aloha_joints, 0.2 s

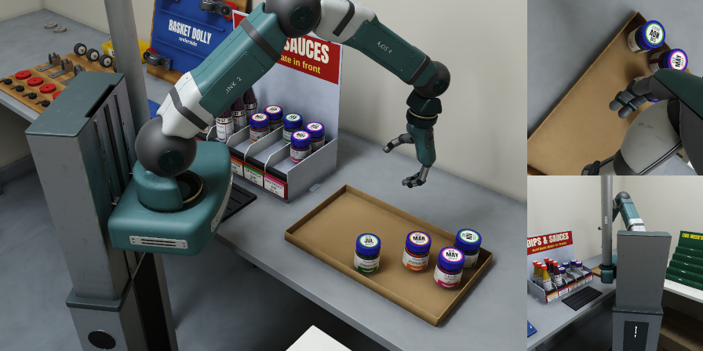R joints -26 41 86 58 62, 520 266 196, -56 32 -77, 59 -50 -64, 71, tips 15 4 124, 23 90 126, 7 90 125. Torso joints 742. Base. Camera 390 -868 963, -14 80 -58, 99 15 -3
[-0.455, 0.720, 1.506, 1.016, 1.090, 0.74, 0.015, 0.004, 0.124, 0.023, 0.090, 0.126, 0.007, 0.090, 0.125, 0.742, 0.000, 0.000, 0.000]

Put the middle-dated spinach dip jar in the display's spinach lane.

[-0.365, 0.833, 1.317, 1.060, 0.747, 0.74, 0.016, 0.004, 0.124, 0.023, 0.090, 0.126, 0.007, 0.089, 0.125, 0.742, 0.000, 0.000, 0.000]
